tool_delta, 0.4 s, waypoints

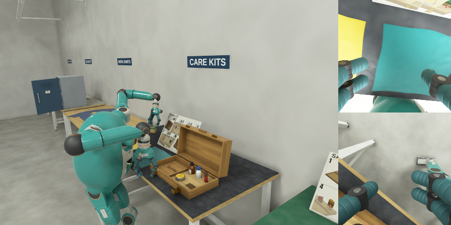R -140 574 1049, 0 100 0, -99 0 15, 39, tips 0 -29 145, 12 28 147, -12 28 147. L -151 574 1878, -11 97 -22, 70 -8 -71, 63, tips 0 41 146, 12 -39 147, -12 -39 147. Base. Camera 775, -1 24 97, 100 4 0

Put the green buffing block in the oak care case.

R500500499500500500501t500500500i500500500m500500500 L568405492504504445501t500500500i500500500m500500500 B500500500
